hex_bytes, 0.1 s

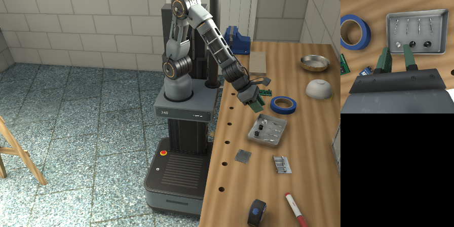R 328 732 990, 58 77 -26, -40 0 -91, 30. Camera 1699, -4 60 80, 100 6 0

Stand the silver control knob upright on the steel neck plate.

7EF7F987C800800800AF4
